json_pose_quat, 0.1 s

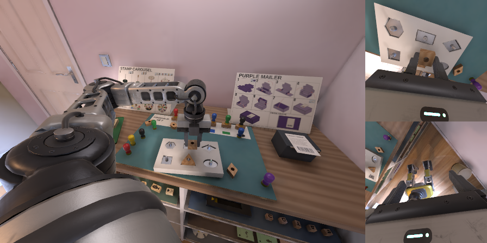R 301 -160 394, 0 0 -100, 0 -100 0, 110. L 346 304 97, 1 0 -100, 74 -68 0, 35. Base. Head 50 35. Camera 97 67 439, 53 63 -57, 76 -64 0
{"right": {"position": [0.301, -0.160, 0.394], "rotation": [0.000, -1.000, 0.000, 0.001], "gripper": 0.110}, "left": {"position": [0.346, 0.304, 0.097], "rotation": [0.001, 0.915, 0.403, 0.004], "gripper": 0.035}, "base": [0.000, 0.000, 0.000], "head": [0.871, 0.611]}

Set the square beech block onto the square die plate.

{"right": {"rotation": [0.000, -1.000, 0.000, 0.000]}, "left": {"position": [0.285, 0.328, 0.095], "rotation": [-0.001, 0.923, 0.385, -0.002], "gripper": 0.001}}
